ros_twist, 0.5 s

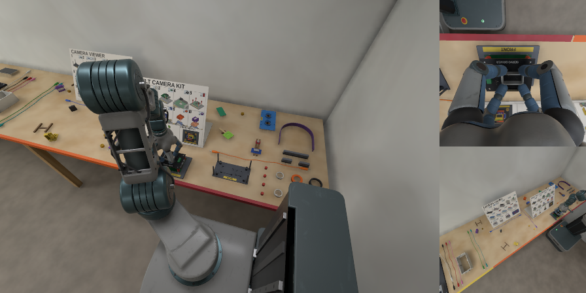R 321 -339 69, 1 0 -100, 71 -70 0, 40, tips 0 -29 157, 29 0 157, 0 30 157, -30 0 157. Base. Head -74 50. Camera -39 89 751, 17 -61 -77, -96 -27 0

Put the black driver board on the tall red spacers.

twist: {linear: {x: 0.000, y: -0.001, z: -0.018}, angular: {x: 0.00, y: 0.00, z: 0.00}}
gripper: {position: 0.025}
thumb: {thumb_x: 0.000, thumb_y: 0.000, thumb_z: 0.000}
index: {index_x: 0.000, index_y: 0.000, index_z: 0.000}
middle: {middle_x: 0.000, middle_y: 0.000, middle_z: 0.000}
ring: {ring_x: 0.000, ring_y: 0.000, ring_z: 0.000}
cmd_vel: {linear: {x: 0.000, y: 0.000}, angular: {z: 0.000}}
head: {pan: 0.00, tilt: 0.00}
